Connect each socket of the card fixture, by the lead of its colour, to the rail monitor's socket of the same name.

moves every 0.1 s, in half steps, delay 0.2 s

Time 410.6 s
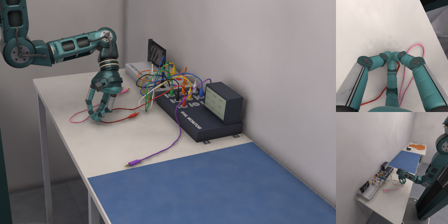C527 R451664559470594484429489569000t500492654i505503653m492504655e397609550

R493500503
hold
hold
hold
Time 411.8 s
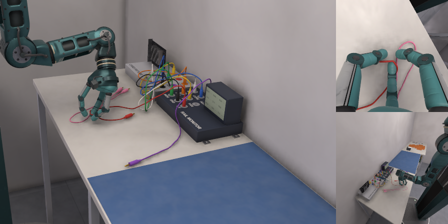C527 R447664562466593484430487571022t500480652i516509652m484510652e397609550

R500498500m501499500
R500494500m503498500
R500488500
R502480501
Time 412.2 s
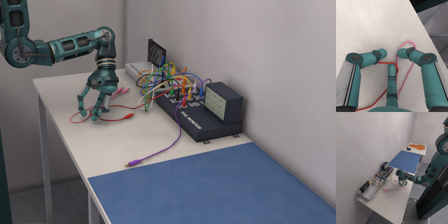C527 R447663562466593484430487571025t500480652i518510652m480511652e397609550

R505466503
R509454504501504498500
R511454502511516490500
R512458500524532482500
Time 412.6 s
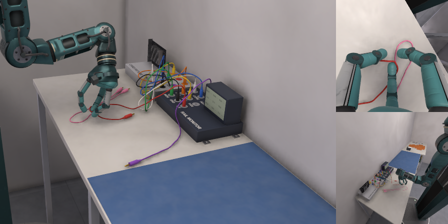C527 R447659562466593484430487570023t500480653i518510652m483510652e398609550

R508470498531550477500
R507480497537564476500
R507486497540570476500
R507486500540572478500
